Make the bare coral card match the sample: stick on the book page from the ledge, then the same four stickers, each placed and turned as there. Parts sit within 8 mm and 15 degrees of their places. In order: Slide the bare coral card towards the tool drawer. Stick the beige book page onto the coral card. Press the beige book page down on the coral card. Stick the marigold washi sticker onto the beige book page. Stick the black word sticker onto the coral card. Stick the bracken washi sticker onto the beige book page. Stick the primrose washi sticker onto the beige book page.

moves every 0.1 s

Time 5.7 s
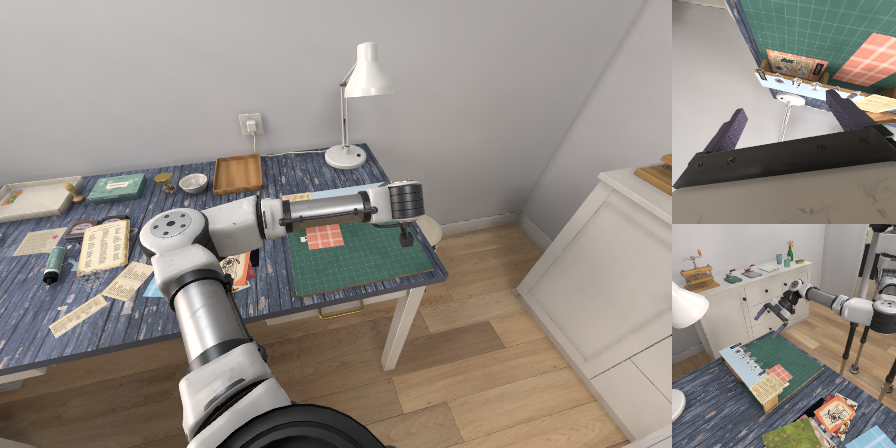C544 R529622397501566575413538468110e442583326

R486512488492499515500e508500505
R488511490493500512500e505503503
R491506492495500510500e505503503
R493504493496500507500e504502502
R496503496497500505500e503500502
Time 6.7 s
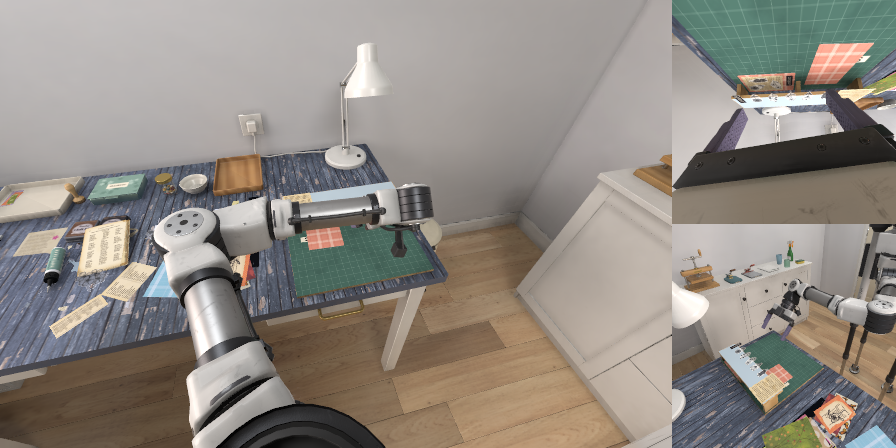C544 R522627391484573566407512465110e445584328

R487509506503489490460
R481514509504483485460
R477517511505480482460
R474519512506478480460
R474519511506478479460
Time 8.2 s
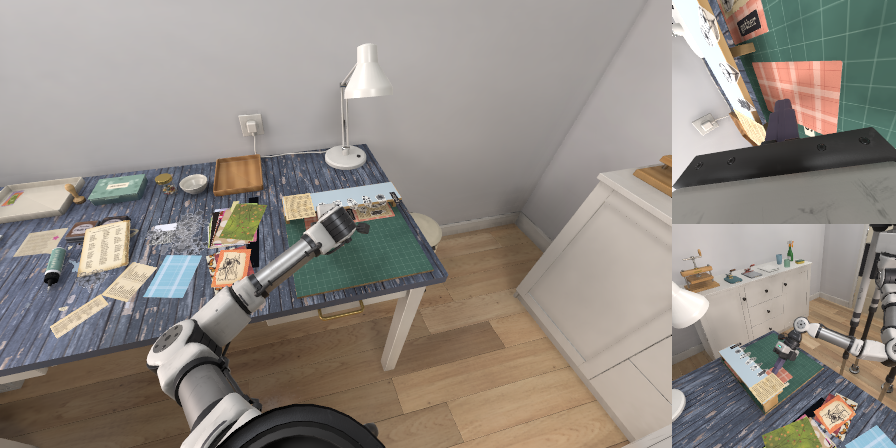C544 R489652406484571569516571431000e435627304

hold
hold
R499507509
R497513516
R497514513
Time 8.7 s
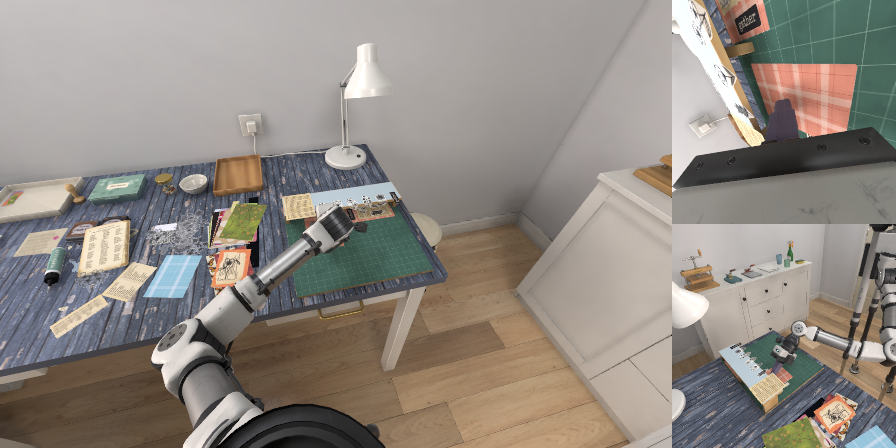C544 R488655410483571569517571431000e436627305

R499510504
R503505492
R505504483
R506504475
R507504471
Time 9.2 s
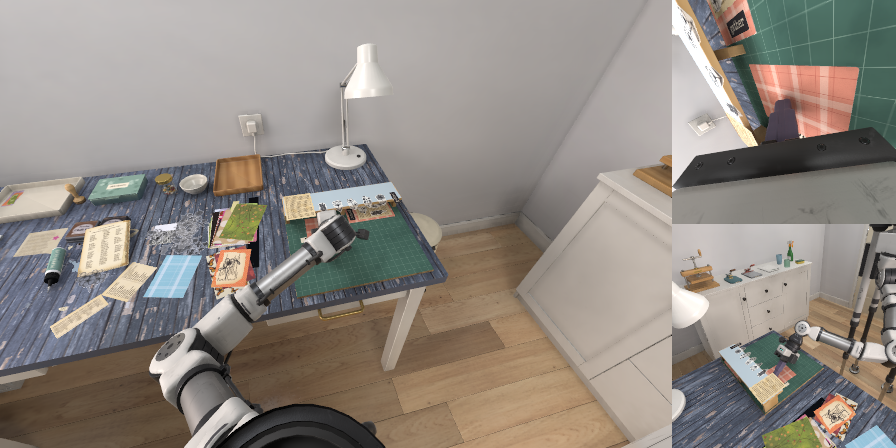C544 R489656404483570570516572432000e436630302

R508504470
R508504469e495505488
R508504469
R508504469
R508504470
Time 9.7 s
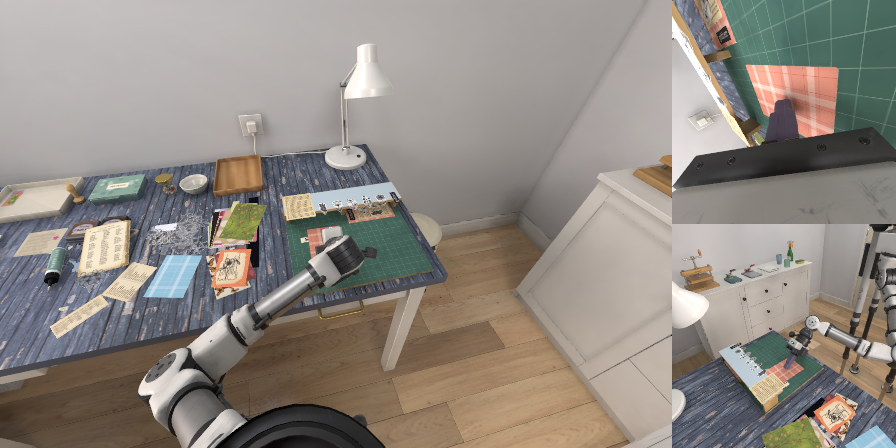C544 R493656389483569570516572433000e433633295

R507504470
R507504472
R506504477
R505504485
hold
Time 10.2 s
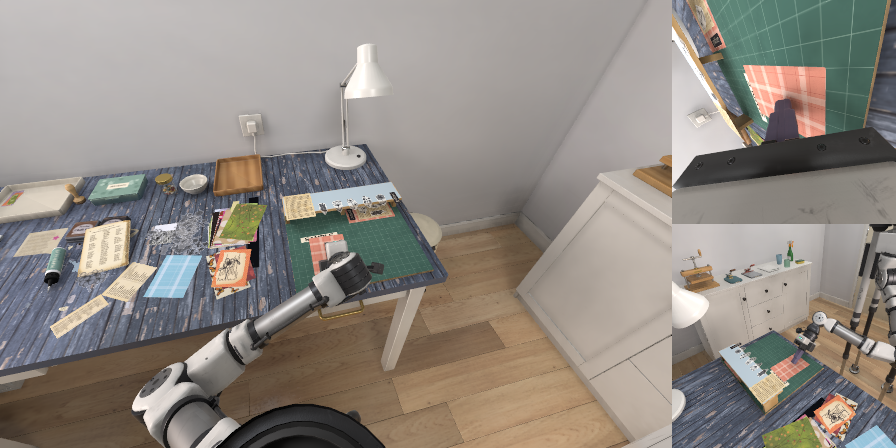C544 R496656379483569570516572432000e432636289

hold
R501504498
R501502498
R499494500499500500500
R494484505500500500530
R483475517504500501500
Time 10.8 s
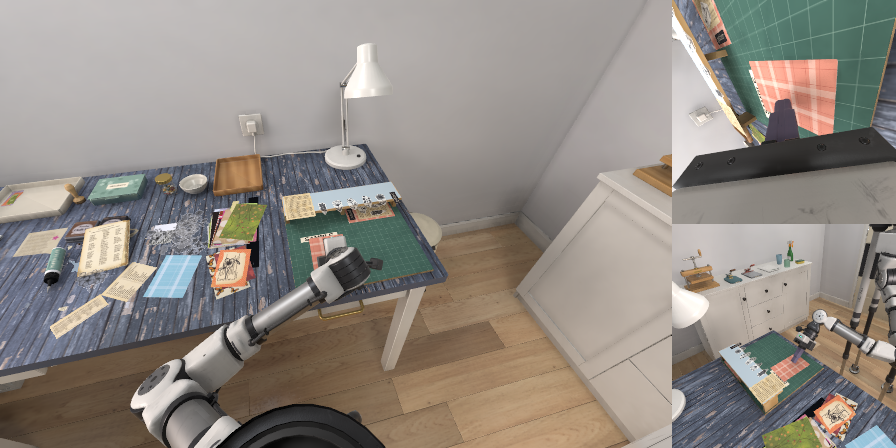C544 R494651380483569570516572433000e432635290

R473472527506500501500
R465473534508500502500e485482498
R464476535508500502500
R470481529507500502500
R478486521506500501500
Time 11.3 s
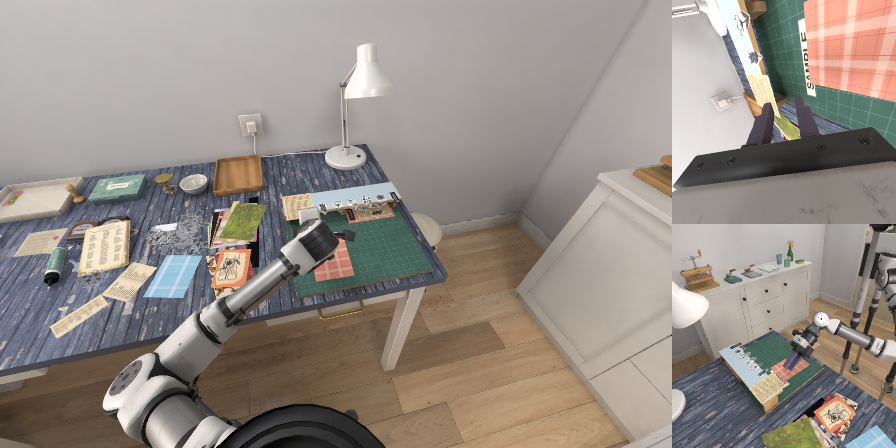C544 R477639396481559578514581442030e426627290

R488492511
hold
hold
hold
hold
R499503506508500502500
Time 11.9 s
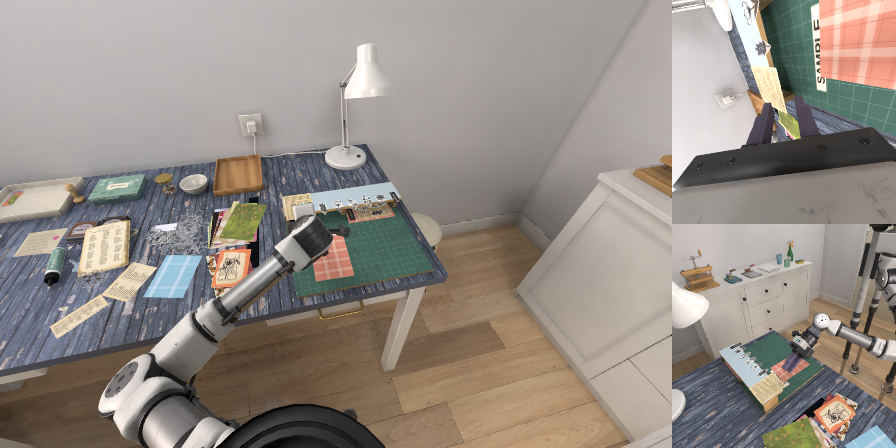C544 R475638398481556580513583445030e425626290

R497505513516500504500
R495508518520500505500
R495508520521500505500
R497507518516501504500
R497505515508501502470
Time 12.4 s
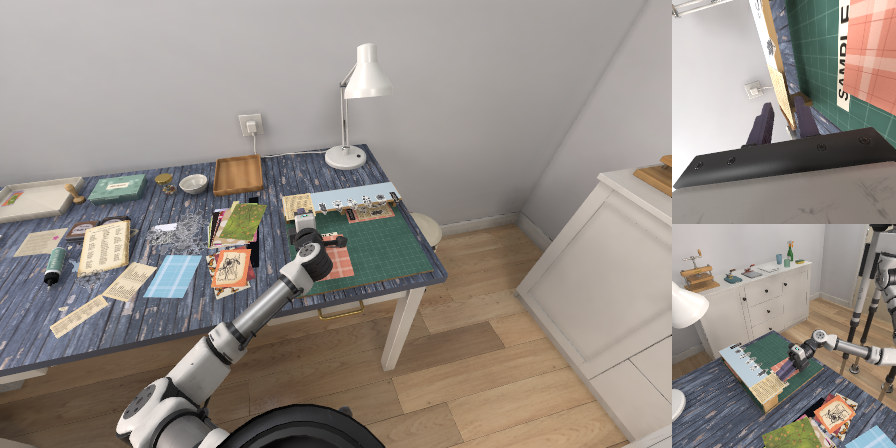C544 R473642408478528594506596473030e429636283

R498502509503500501500
R499500503
hold
R500500500
hold
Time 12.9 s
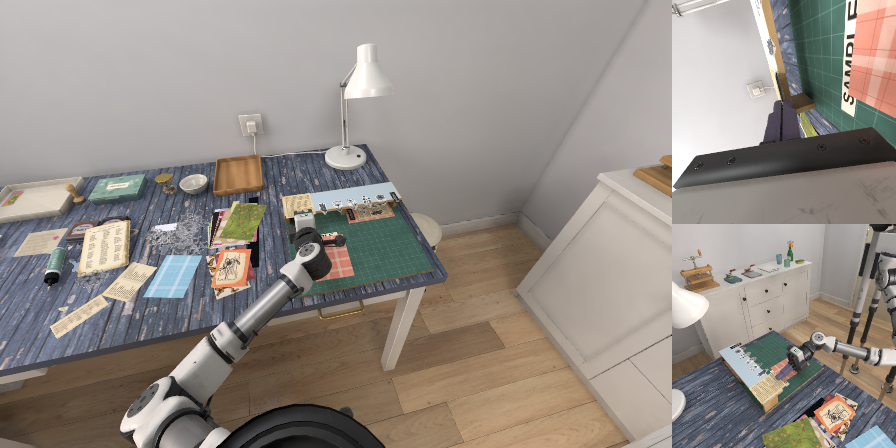C544 R473642409478526594506597475000e430637284

hold
hold
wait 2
R501491498
R501481495
R504472489499500499500e491487504
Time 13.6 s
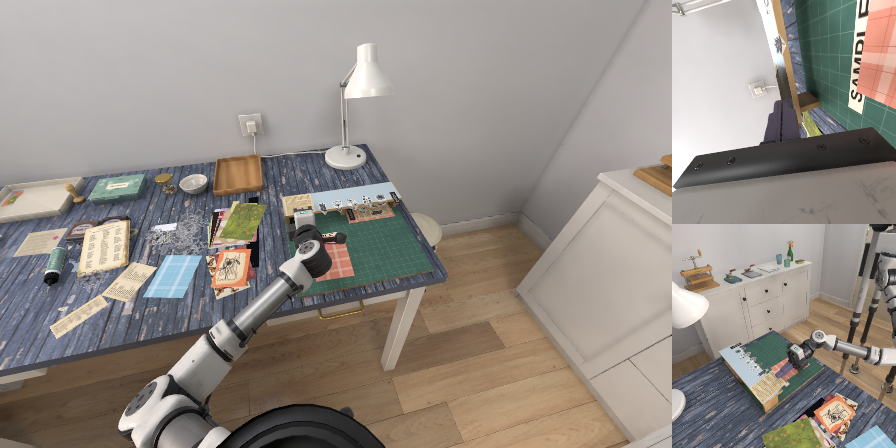C544 R473638408478526594506597474000e429635284

R507468482497500499500
R514471470494500499500
R520477460490501498500
R522484459487501497500
R523492465483501497500
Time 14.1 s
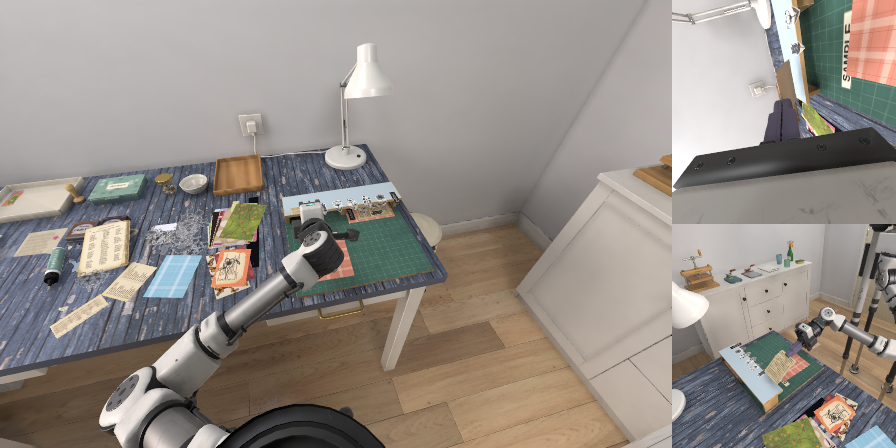C544 R481625392480539590509592462000e425629286

R524505480478501496500
R524516493475501495500
R520520501476501495500e515490532
R515517504481501496500e512491525
R509510503489501497500
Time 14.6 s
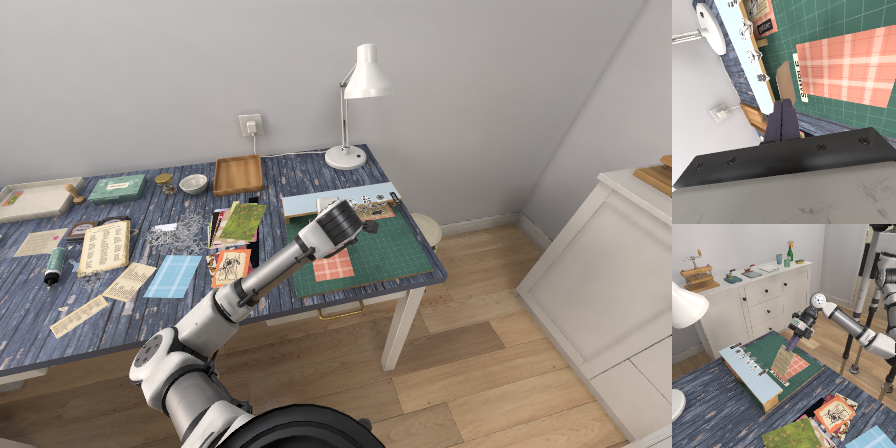C544 R492631388486572568514569429000e432625301

hold
hold
hold
R501508496
R503516492
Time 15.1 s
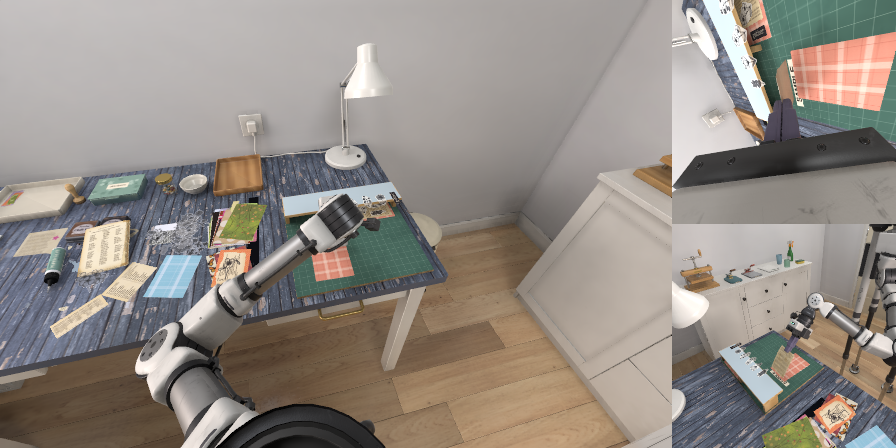C544 R493633387487575565514567427000e432625302

R504518487
R504516485
R503517485
R502520487
R501520490
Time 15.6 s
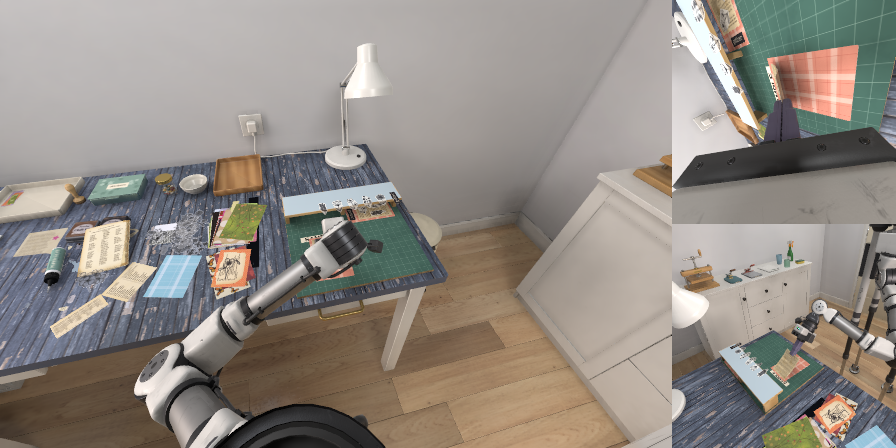C544 R495643380487574566514567427000e432632295

R501519493
R501517495
R501514496500500500539
R501508498
hold
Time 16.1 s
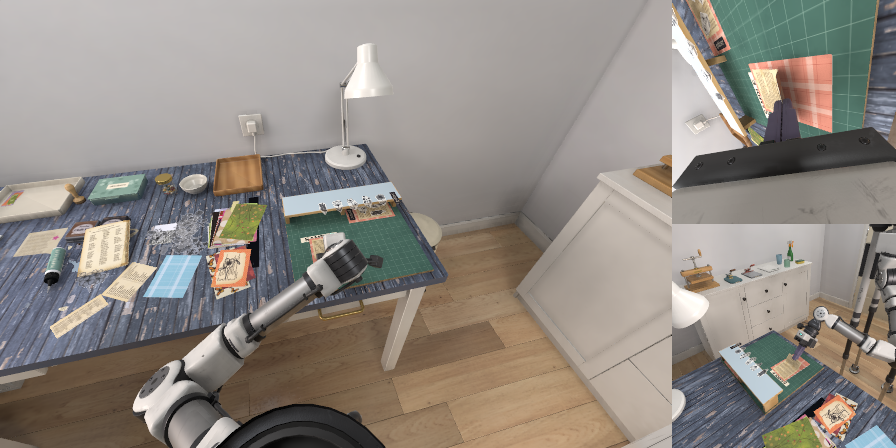C544 R495651377487574566514567427000e432635290

R500500500
hold
hold
hold
hold
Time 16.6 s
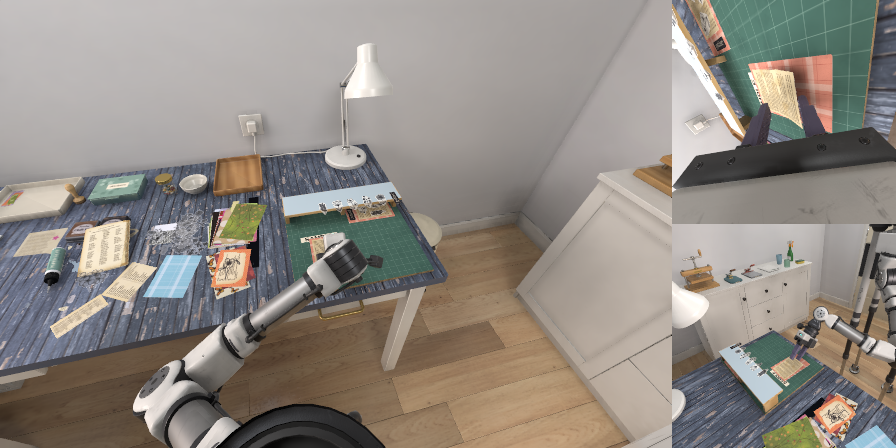C544 R495651377488574566514567427039e432635290

R500500500499500500500
R499502500493500499500
R499504500485500497500
R500506501477500496500
R501508500471500495500e506478533
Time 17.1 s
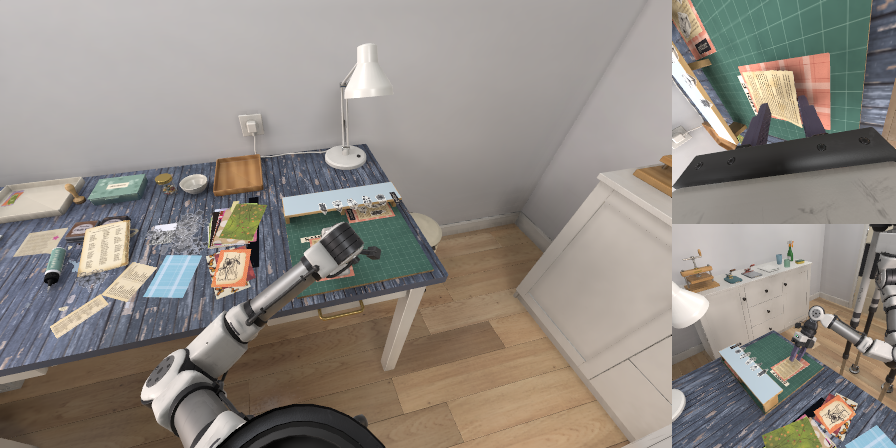C544 R495652378490586549517550415039e435633296

R501508500468500494500e500462537
R500507500468500494500e497453535
R500506500471500494500e500457530
R500506499476500495500e503465524
R501506499485500497500e502478514
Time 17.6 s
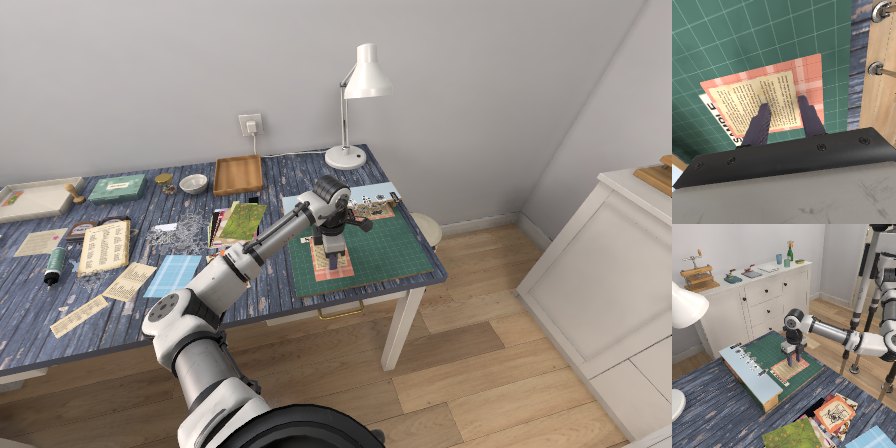C544 R495656377500600498519498402039e435613313

R500506500494500498505e500488506
R500504498
R500504497500500500510
R501504496
R500504498
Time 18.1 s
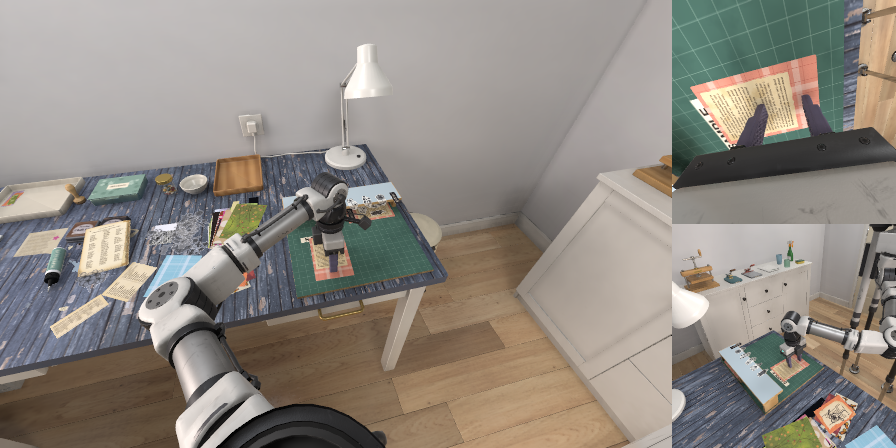C544 R495657377502600493519493402049e435610315

hold
hold
R500500500501500500521
R500497503502501501500
R498497512503501501500
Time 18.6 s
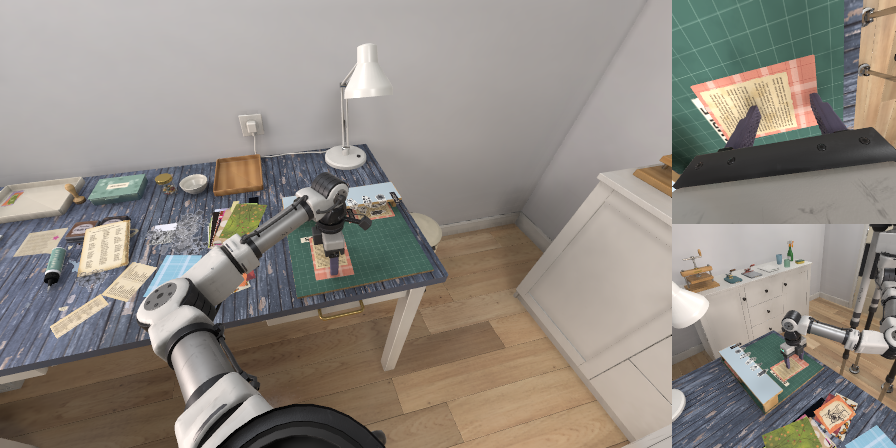C544 R495656377501600495518495402070e435609314

R497498518504500501500
R496501521504500501500
R496503520504500501500
R498505512503500500500
R499507504
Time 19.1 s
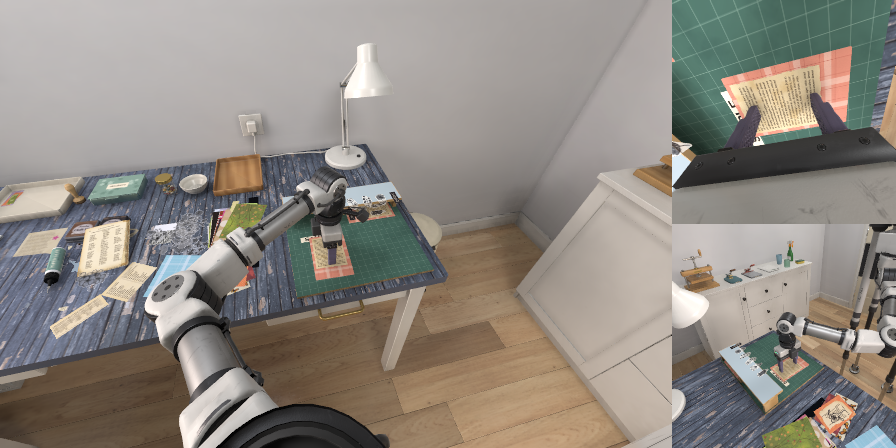C544 R494657386500600501518501402070e437608317

R499506501499500500500
R499505501497500500500
hold
hold
R503495502503499501500
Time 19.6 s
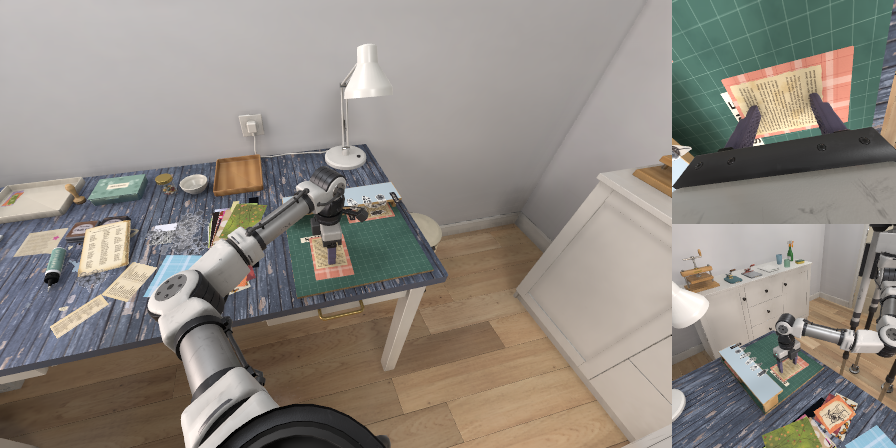C544 R494657387500600499518499402069e437608318

R508485505507499502460e499491503
R519477511513499503460e502486507
R529476517519499504460
R539481524524499505500
R544485528527499506500
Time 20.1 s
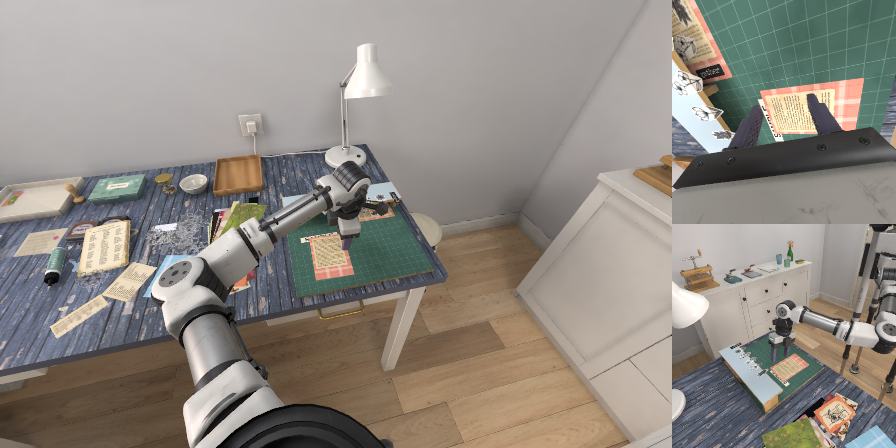C544 R505648394494596526519527406055e441604322

R547486529529499506467
R547485529529499506500e529494520
R547486529529499506500e534494521
R546486528528499505500e538496520
R538489523523500504500e533498515
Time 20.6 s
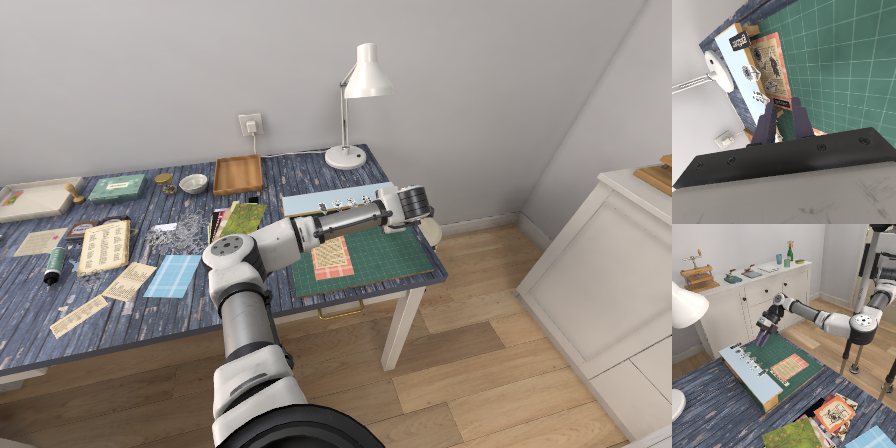C544 R530640409483570569516571432022e457601332

R527492517517500503500
R513496509509500502500
hold
R500500500501500500500
hold
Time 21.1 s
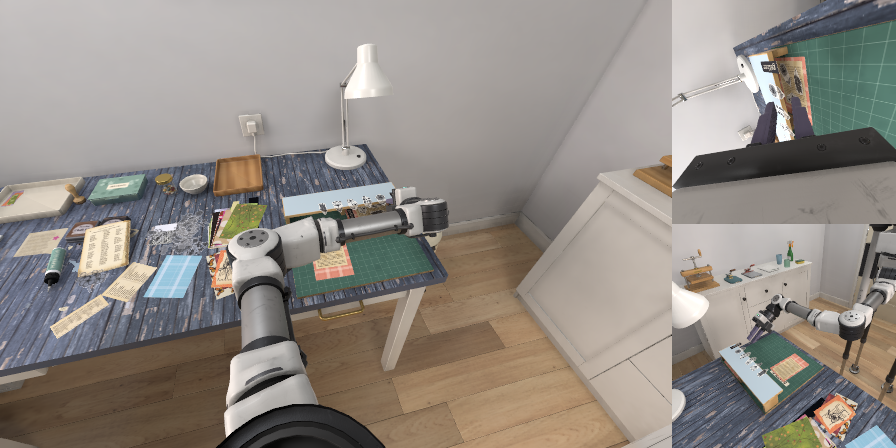C544 R537638414481558580513582444022e464601335

hold
R499503506508500502500
R497507513516500503500
R496511518520500505500
R495511520521500505500
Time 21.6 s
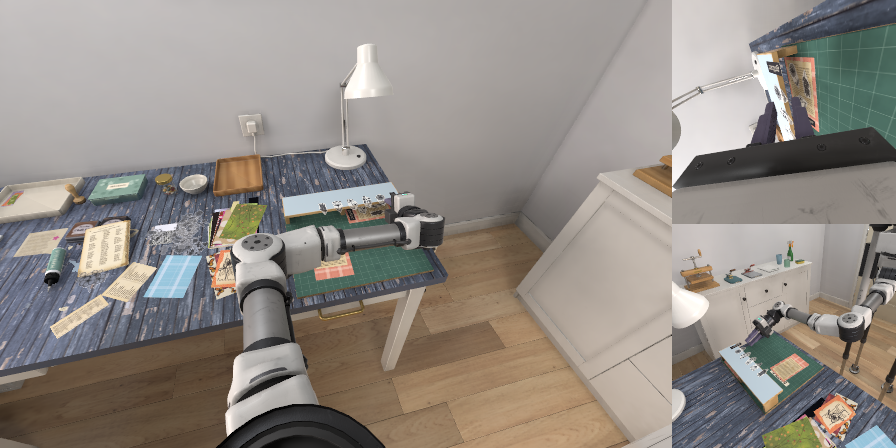C544 R536641419479541589510591460022e465604335

R496508518515500504500
R496506515508500502478e505502501
R497502509
hold
hold
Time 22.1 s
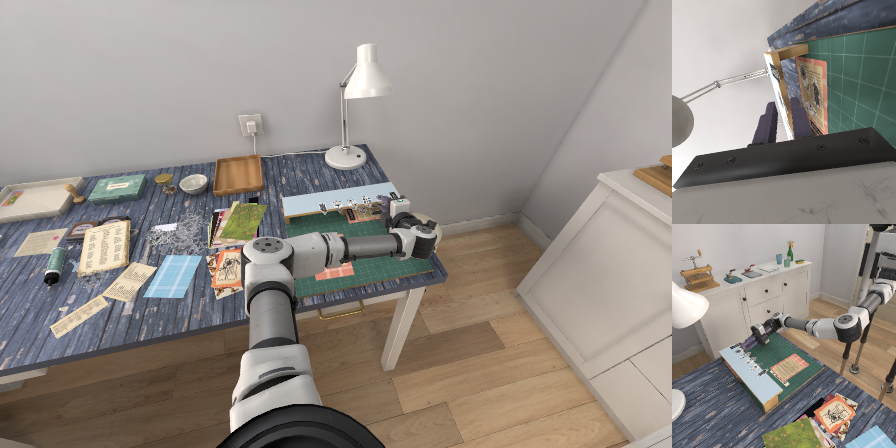C544 R535644425477526594506596474013e468606335

R500500500
hold
hold
hold
R499491497
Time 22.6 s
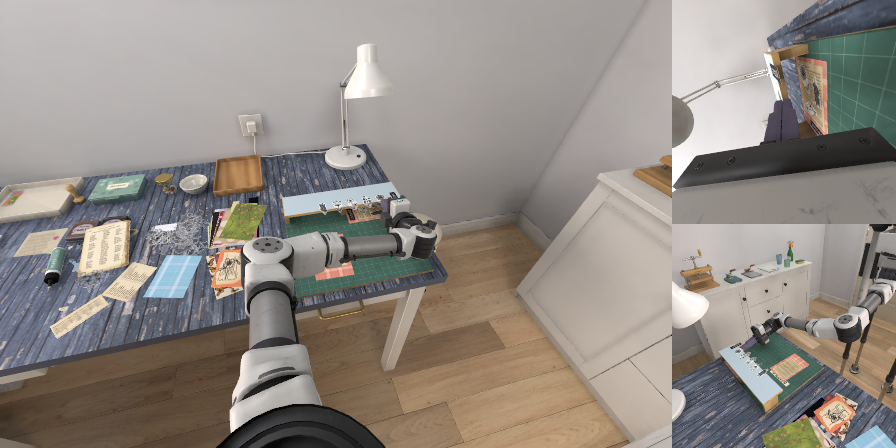C544 R535644425477526594506596474000e468606335

R496482492499500499500
R484482478494498496500
R471487466489495493500e465494488
R463493463486494492500e463495485
R458499465484492492500e462499481
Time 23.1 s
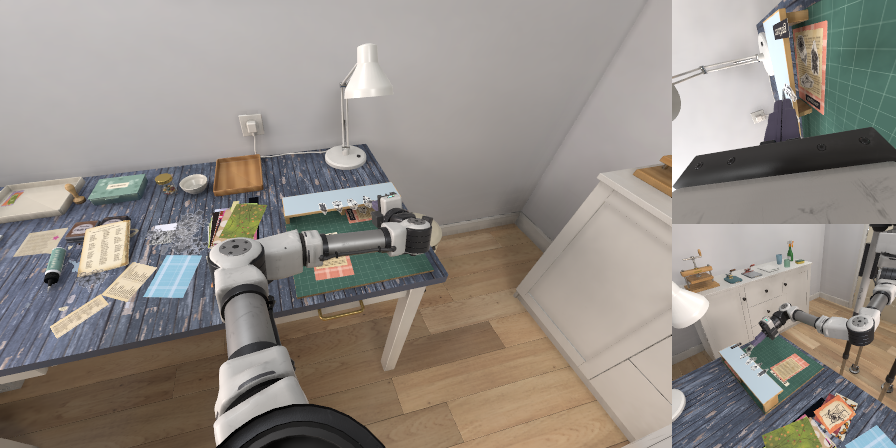C544 R524636412476541588516591462000e454603330

R451507469480490492500e463503478
R444512472477488491500e464505475
R441515475476487491500e467506474
R443516478477486492500e472506476
R453515483481488494500
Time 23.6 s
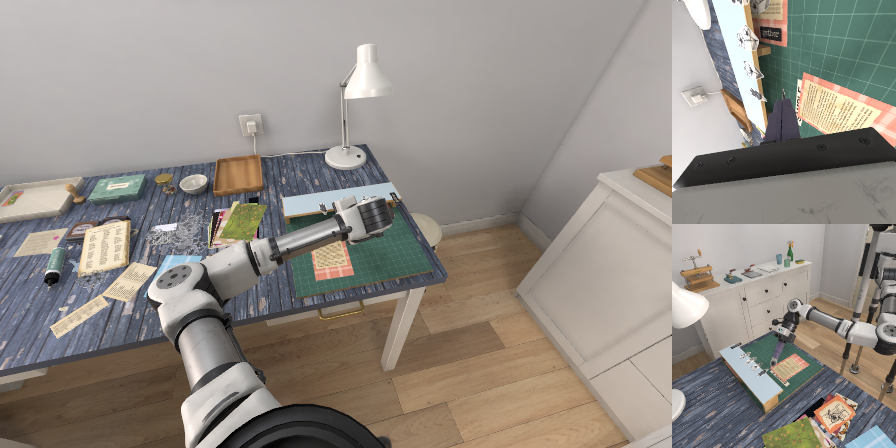C544 R496642398469574560539567437000e437605318

R466511488486491496500
R482506494
R494502498497498500500
hold
hold
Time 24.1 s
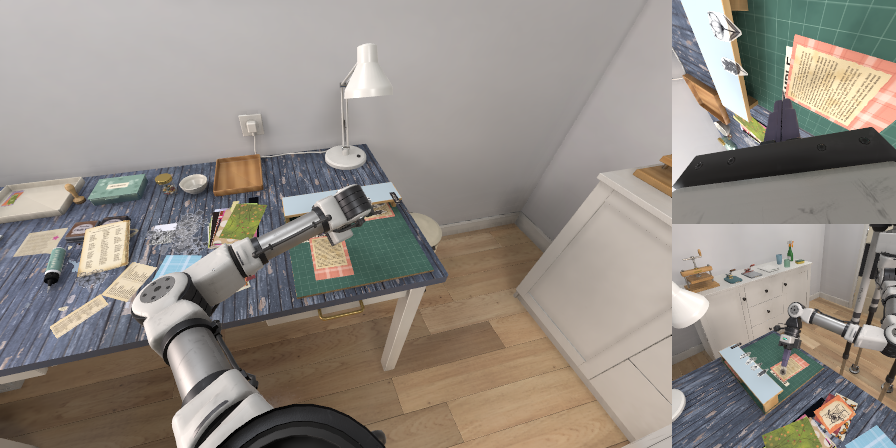C544 R487645394468582547547557432000e434606315

R501507498500498500500
R503513496499497499500
R504515494493497495500
R504513493487498491500
R504512494483499487500
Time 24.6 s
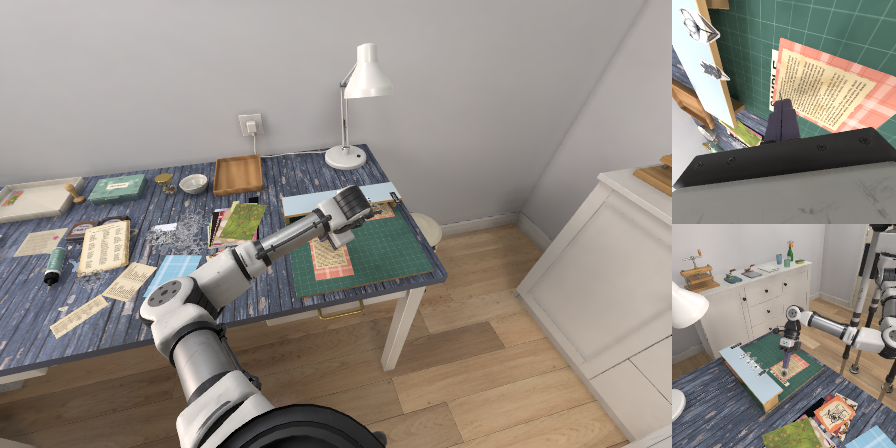C544 R489650392472588537553547429000e435610315

R504511495481500485500e505505502
R503510496480500485500e506503504
R502509498482500486500
R501508499485500489500
R501506500488500492510
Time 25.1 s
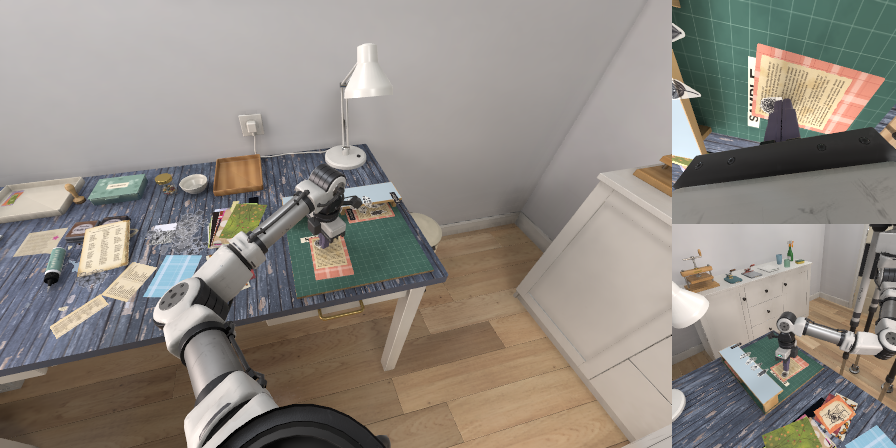C544 R490655391496600506560507420000e439613317

R501503500493501495508
hold
hold
hold
hold
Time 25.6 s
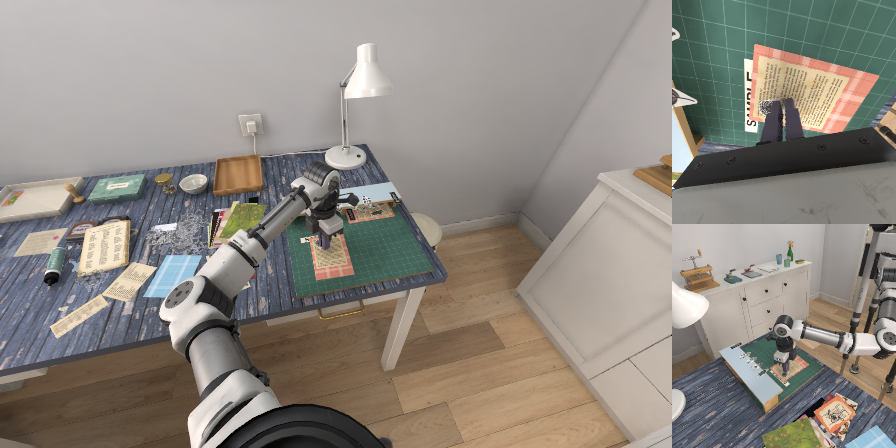C544 R490656391500600500560500420006e440613318

hold
R500502499497499498500
R500505499494499496500
R500506500496500497500
R500507500499500499504
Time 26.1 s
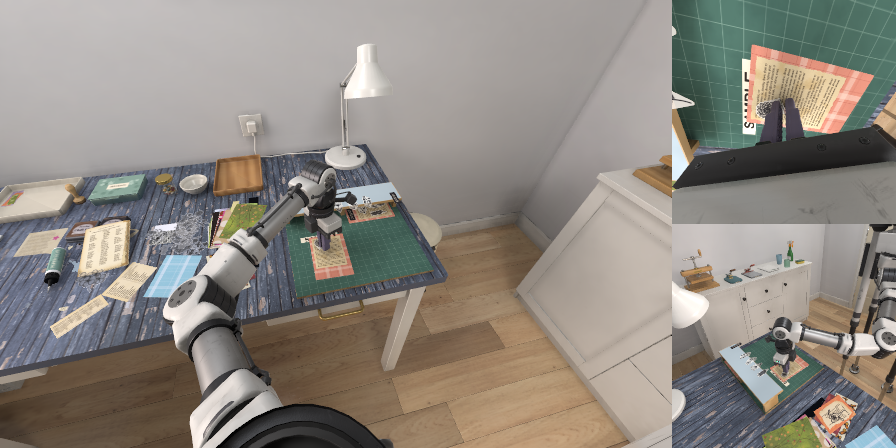C544 R490657391504600495560493420007e441613318

R500507500500500500500
R500506499500500500508
R501505498
R501505498499500500513
R501505499
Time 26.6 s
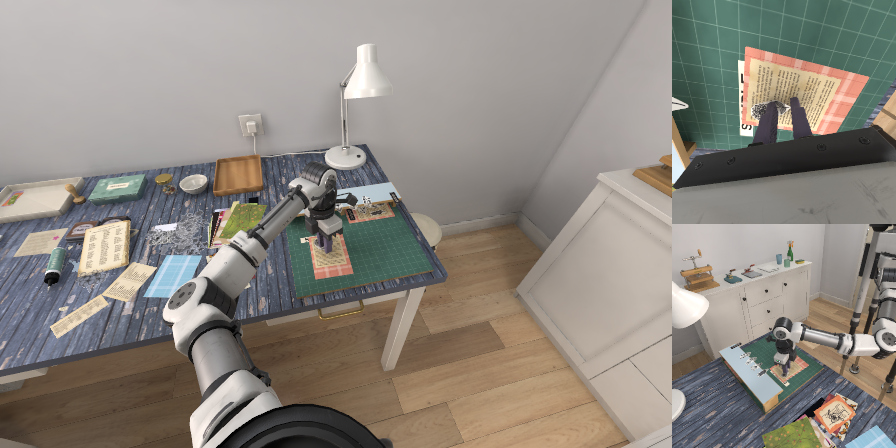C544 R491657390504600495560493420019e441614318

R501505498500500500506
R501505498e497497499
R501505498e496494500
hold
hold
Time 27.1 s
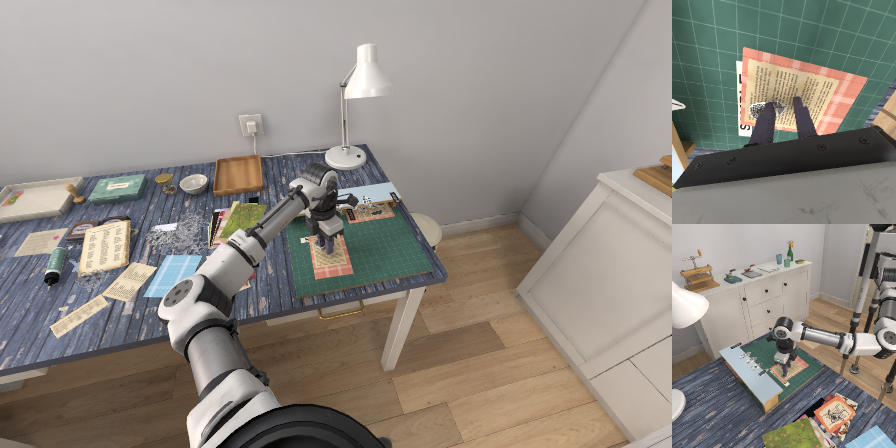C544 R491657389504600496560494420026e440612318

hold
R500500500499500501500
R498496502501500501506
R493496509503500503500
R490499513505500504500
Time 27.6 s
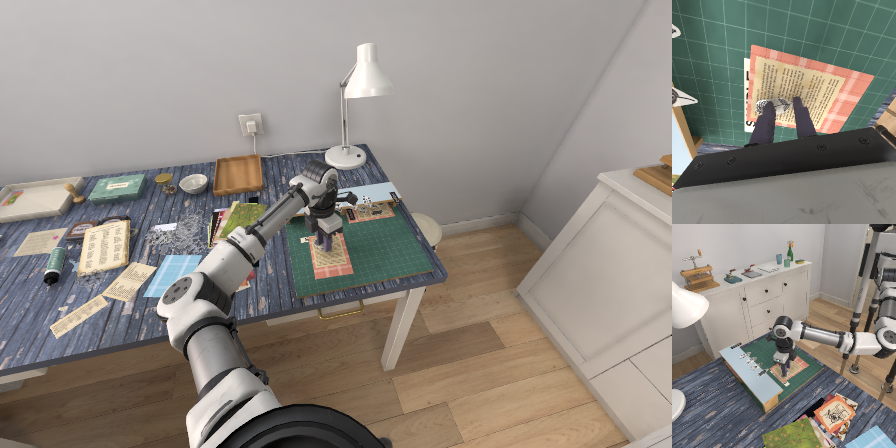C544 R489656392501600498560498420025e440611318

R493505510504500503500
R497508505
R499506501500500500500
R499505501498500498500
hold
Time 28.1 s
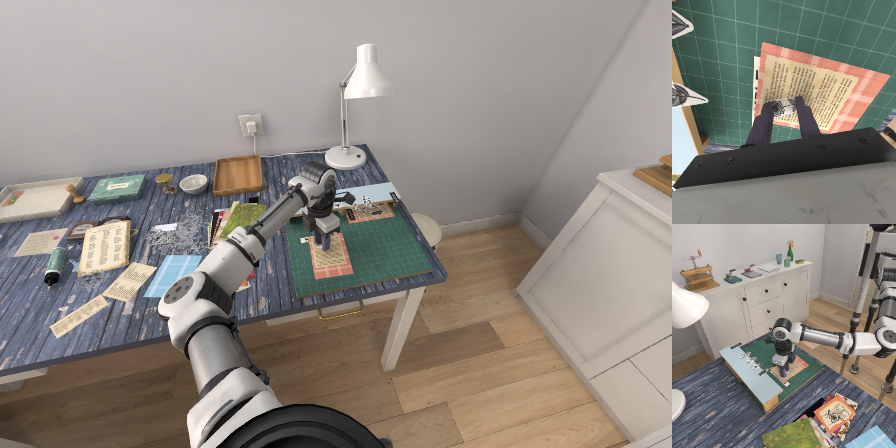C544 R488657394501600499560498420031e440611319

hold
hold
R504495502503502501500
R510485504507505502491
R522478508512508504500e501488506
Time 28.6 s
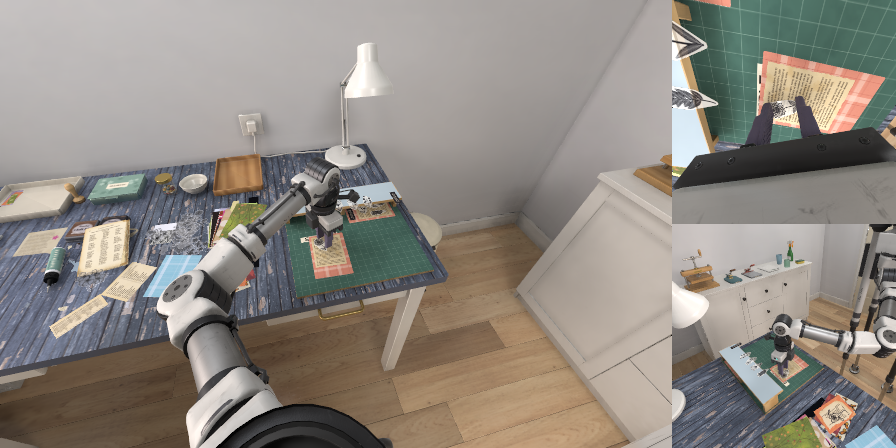C544 R491653394499600506556506417032e440610318

R533478512516509505500e505487509
R543483516519509506500
R549487519521509507500
R552488520522508508500
R552488520522508509500
